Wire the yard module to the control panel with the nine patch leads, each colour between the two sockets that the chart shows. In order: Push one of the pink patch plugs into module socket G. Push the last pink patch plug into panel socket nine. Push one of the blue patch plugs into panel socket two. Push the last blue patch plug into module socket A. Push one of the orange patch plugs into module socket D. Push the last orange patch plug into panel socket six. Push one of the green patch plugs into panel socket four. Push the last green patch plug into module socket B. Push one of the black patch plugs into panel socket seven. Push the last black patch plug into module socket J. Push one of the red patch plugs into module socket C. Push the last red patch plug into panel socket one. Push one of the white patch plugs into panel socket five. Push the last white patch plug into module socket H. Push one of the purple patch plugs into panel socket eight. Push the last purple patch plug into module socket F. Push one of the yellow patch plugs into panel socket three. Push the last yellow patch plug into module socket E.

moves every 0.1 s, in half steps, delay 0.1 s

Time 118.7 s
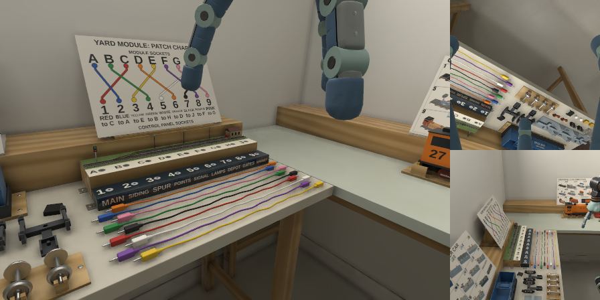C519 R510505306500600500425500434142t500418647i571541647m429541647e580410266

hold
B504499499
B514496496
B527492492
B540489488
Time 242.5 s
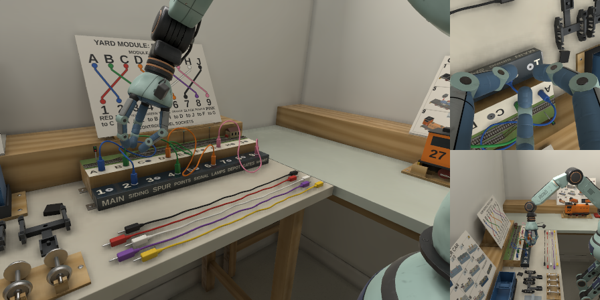C519 R454546381467589469406472521021t500482647i516510647m484510647e524436352

R536540447480524511500
R534560451484520510500
R531572456487516508500
R524566465489512504500
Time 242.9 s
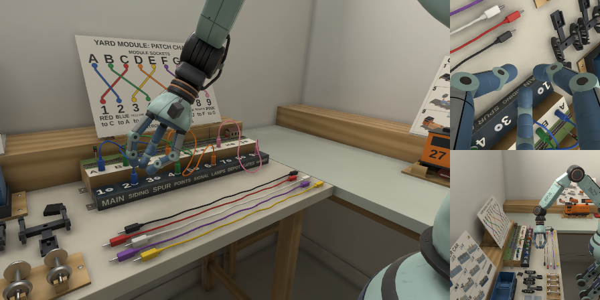C519 R461554371456582464413470538021t500482647i516510647m484510647e526435353

R518548476493508503500
R510526487
hold
hold
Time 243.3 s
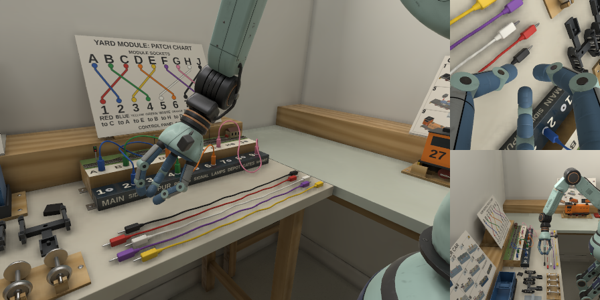C519 R465565366451579463417469546021t500482647i516510647m484510647e524439357

hold
R489512492
R478526483
R469536477
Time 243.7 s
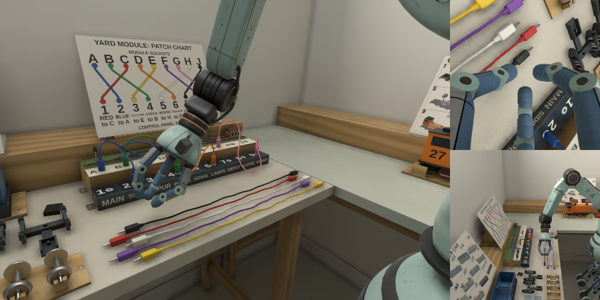C519 R464567364451579463416470546021t500482647i516510647m484510647e523440357

R469538477
R476534482500502502500
R487526490
R494522497
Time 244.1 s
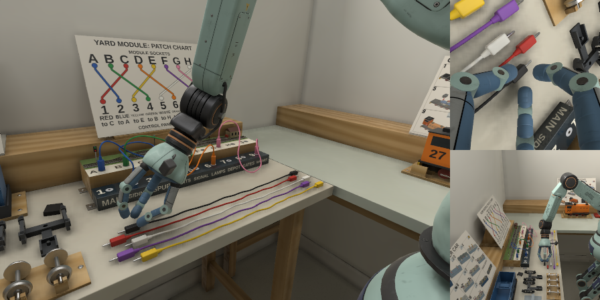C519 R458574360450579463417469546021t500482647i516510647m484510647e517446358

R500522500
R500516500
R500510500t500506500i496497500m504497500
R500508500
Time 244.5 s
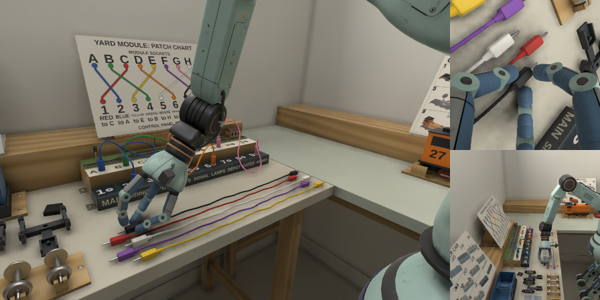C519 R458578360450578463417469546020t500483646i516509647m484510647e515449360

R498508500t500504501i495497500m504497500
Rt500498501i495497500m499499500
Ri495497500
Ri495497500
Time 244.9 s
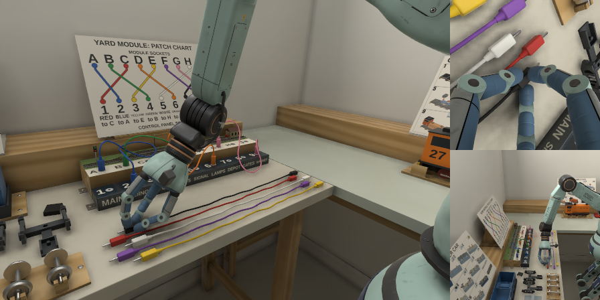C519 R458578360450578463417469546011t500488646i510505647m487510647e515449360

Rt500501500i497499498m501497499
Rt500505498i493496496m506495497
Ri492496495m507494496
R498504500
R500490500m506495497
R500474500t500505498
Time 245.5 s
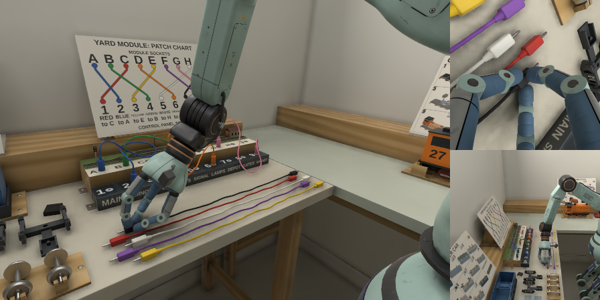C519 R458578360450578463417469547008t500488646i508504646m487509646e515449360

R498464502502498498500t500506497i497498499m508494496
R495462503505498497500t500507496m509493495
R491462507511494492500t500508496i498499499m510492494
R487458508520488487500m509491494
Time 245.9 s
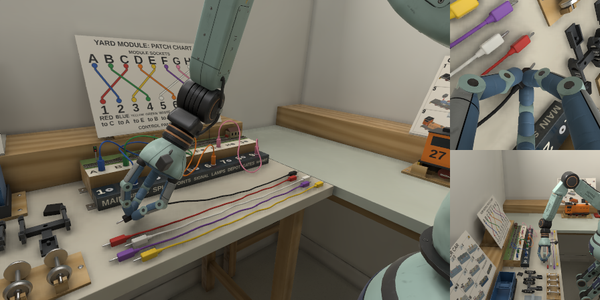C519 R457569361454582466415470543005t500489646i505502644m488509646e518442355

R482452511526486486500
R477444515529484484500t500509496m510490494
R477442515529484482500t500508496m509490494
R477444515527484482500t500509495i497498498m510489493
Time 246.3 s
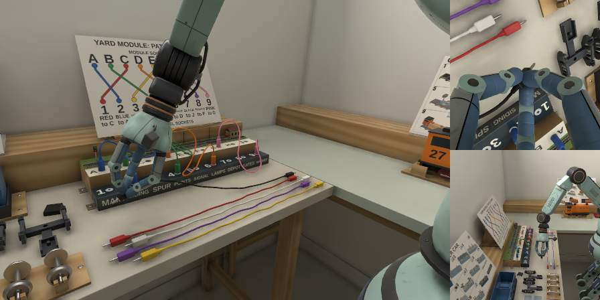C519 R453560363465591477408472529005t500489646i505502644m488509646e519436348

R477446515527486482500t499510495i496497498m512488492
R480448513527486482500t499512494i495496497m513487491
R484456510523488485500t499512494i495497497
R489470508518492491500t499512494
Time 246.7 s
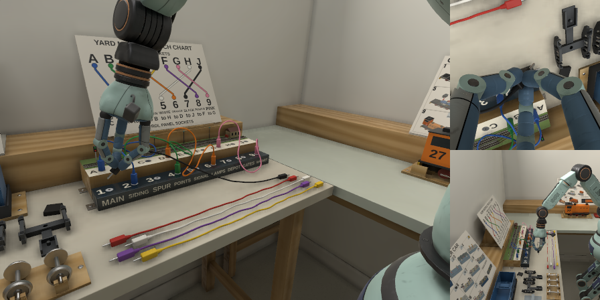C519 R449547367480598494403481512004t500489646i504502644m488508646e520430338

R495484505509496495500t499510495i498499499m510487492
Rt499508496i501500501m508489494
Rt499509495m509488493
Rt499509495
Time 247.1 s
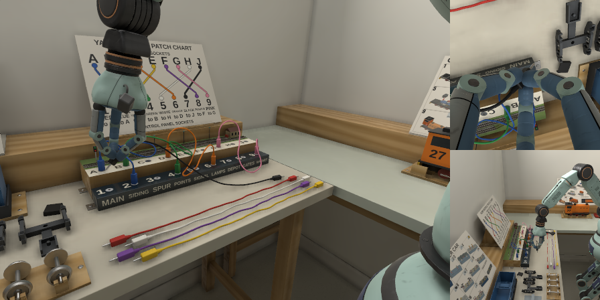C519 R448545368482598498402482509004t500489646i504502644m488508646e520430337

Rt499510495i501500500
hold
R500502500
hold
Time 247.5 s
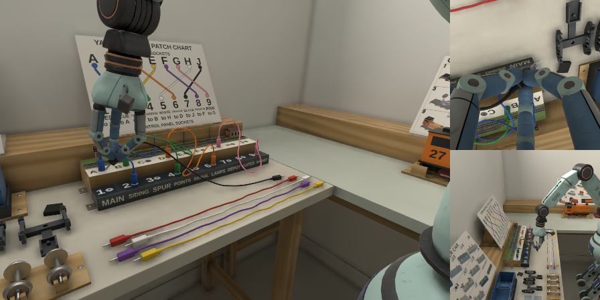C519 R448545368482598498402482509005t500489646i505502645m488508646e520430337

hold
Rt499506497i501501501m505492496
Rt499506497
Rt499506497
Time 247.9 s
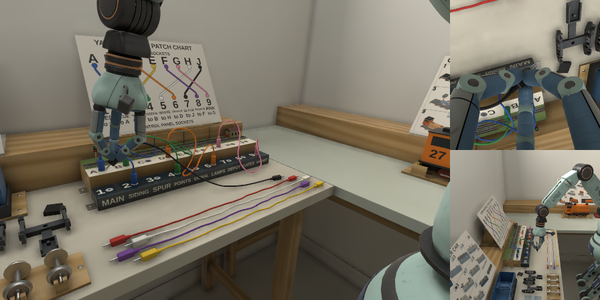C519 R448545368482598498402482509006t500489646i506503645m488508646e520430337

R504500503502500498500t499506497i501500500m506492496
R516500517507498497500t500505498i497498498m506494497
R529500533511494494500
R545500551518492491500
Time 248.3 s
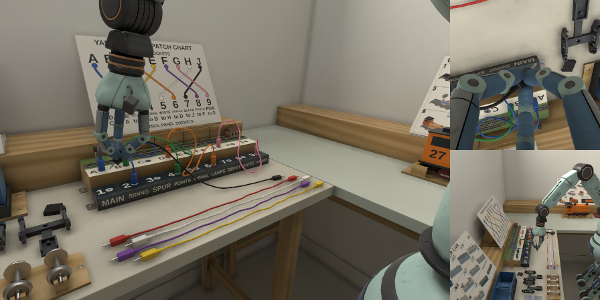C519 R452545372484599502402484507005t500488646i505502645m487508646e521429338

R557500563522490487500i501501500m505494497
R564498569524488486500t500506497i498499499m506493496
R566498571525488484500t500507496i497498497m507493495
R566500573527490484500t500508496i495497497m508492495
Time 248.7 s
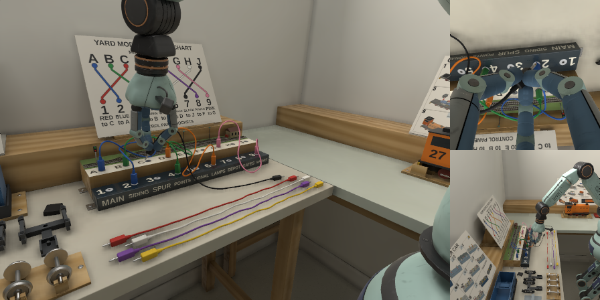C519 R463545385492598516400492497005t500488646i505502644m488508646e524428339

R565500575526490486500m509491494
R566500571526488486500t499509495i496498498m510490493
R568500573527488484500t499510495i496498498m511489493
R566500573527488484500t499510495
